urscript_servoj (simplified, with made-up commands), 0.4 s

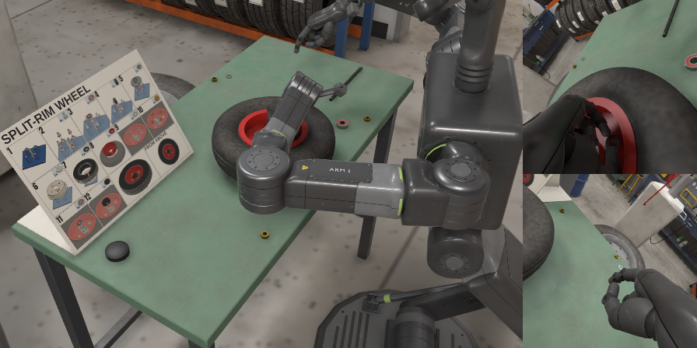R joints 145 102 -117 126 -101 80 -153, 368 -420 168, 0 1 -100, 100 0 0, 0, tips 33 78 94, 28 110 121, 5 40 64, -10 37 59, -22 37 55. L joints 93 9 -91 105 63 -61 45, 392 -145 75, 0 0 -100, -53 85 0, 6, tips 18 -32 106, 18 -62 108, 6 -44 68, -10 -42 60, -21 -41 54. Torso joints 247. Base. Camera 184 972 940, 18 -73 -66, -97 -24 0
right: servoj([2.5363, 1.7747, -2.0484, 2.2078, -1.7579, 1.4006, -2.6755])
right: rq_move(255)
right: set_thumb([0.033, 0.078, 0.094])
right: set_index([0.028, 0.110, 0.121])
right: set_middle([0.005, 0.040, 0.064])
right: set_ring([-0.010, 0.037, 0.059])
right: set_little([-0.022, 0.037, 0.055])
left: servoj([1.6216, 0.1655, -1.5835, 1.8389, 1.0978, -1.0644, 0.7815])
left: rq_move(239)
left: set_thumb([0.018, -0.032, 0.106])
left: set_index([0.018, -0.062, 0.108])
left: set_middle([0.006, -0.044, 0.068])
left: set_ring([-0.010, -0.042, 0.060])
left: set_little([-0.021, -0.041, 0.054])
set_torso([0.247])
set_base([0.000, 0.000, 0.0000])

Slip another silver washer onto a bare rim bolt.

right: set_thumb([0.033, 0.078, 0.095])
right: set_ring([-0.010, 0.038, 0.059])
right: set_little([-0.021, 0.037, 0.055])
left: servoj([1.6105, 0.1648, -1.5915, 1.8398, 1.0819, -1.0594, 0.7873])
left: rq_move(248)
left: set_thumb([0.018, -0.034, 0.105])
left: set_index([0.018, -0.060, 0.107])
left: set_middle([0.006, -0.044, 0.067])
left: set_ring([-0.010, -0.041, 0.059])
left: set_little([-0.022, -0.041, 0.053])
